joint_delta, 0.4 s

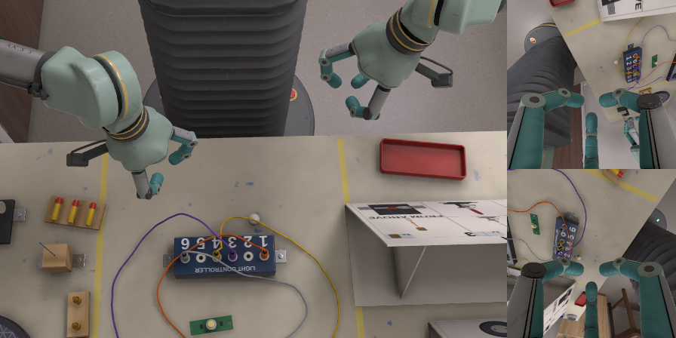R joints 102 33 -92 103 -107 98 50, 487 -98 215, 1 18 -98, -98 18 3, 27, tips 0 -21 133, 18 10 132, -19 11 133. L joints 93 53 -66 120 -105 114 44, 398 184 283, 0 -35 -94, 98 16 -6, 26, tips 0 21 133, 18 -10 133, -18 -10 133. Torso joints 366. Base. Camera 840 8 1055, -38 4 -92, 3 100 3

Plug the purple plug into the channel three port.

R534679561641575522468501t500500500i500500500m500500500 L500499499499499500500499t500500500i500500500m500500500 B500500500
